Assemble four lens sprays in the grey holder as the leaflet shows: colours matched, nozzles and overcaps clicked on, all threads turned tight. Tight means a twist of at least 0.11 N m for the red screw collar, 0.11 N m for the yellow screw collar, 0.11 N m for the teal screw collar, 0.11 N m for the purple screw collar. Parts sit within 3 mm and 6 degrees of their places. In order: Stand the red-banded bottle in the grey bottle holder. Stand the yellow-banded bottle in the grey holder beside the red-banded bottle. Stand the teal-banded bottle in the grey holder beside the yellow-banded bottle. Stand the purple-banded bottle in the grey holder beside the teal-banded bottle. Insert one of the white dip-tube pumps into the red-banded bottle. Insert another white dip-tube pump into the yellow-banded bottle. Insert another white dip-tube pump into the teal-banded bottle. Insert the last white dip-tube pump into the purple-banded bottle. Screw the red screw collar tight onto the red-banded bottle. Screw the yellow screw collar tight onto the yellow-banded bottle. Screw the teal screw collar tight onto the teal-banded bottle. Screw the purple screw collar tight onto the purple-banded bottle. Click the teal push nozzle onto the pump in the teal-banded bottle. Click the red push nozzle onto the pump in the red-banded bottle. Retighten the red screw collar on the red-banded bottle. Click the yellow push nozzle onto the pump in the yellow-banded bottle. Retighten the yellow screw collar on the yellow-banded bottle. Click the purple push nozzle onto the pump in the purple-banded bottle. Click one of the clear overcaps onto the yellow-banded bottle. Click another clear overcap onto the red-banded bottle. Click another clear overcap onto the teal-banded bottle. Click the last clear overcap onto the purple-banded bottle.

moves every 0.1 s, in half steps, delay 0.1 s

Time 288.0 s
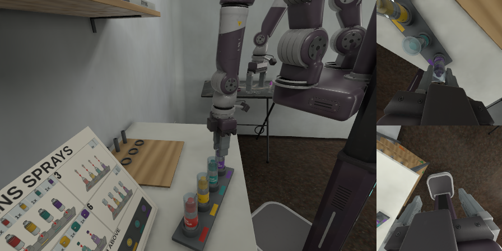C526 R586573495499600500579501561094e619456481 L528595386500600500469500595033e542470391

L504522501e491518496
Re500500500 L504508501e506508501
L504494501
L504486501
L504484501
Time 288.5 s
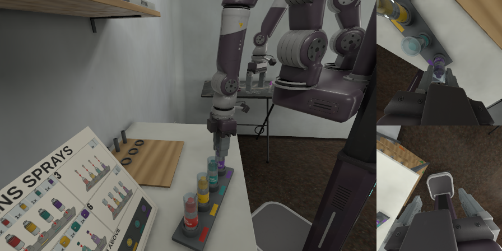C526 R585573495499600500579500561094e620456481 L528596386500600500469500595033e544470391

L504488501
hold
hold
hold
L502508500
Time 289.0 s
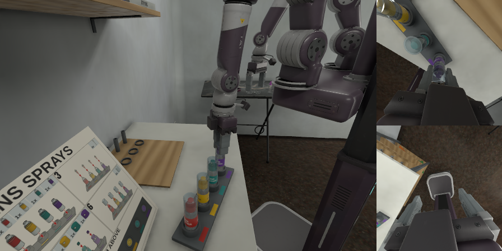C526 R585573495499600500579500561094e620456481 L528594386500600500469500595033e545469392

L504516501
L504512501
L502502500500500498510
hold
hold
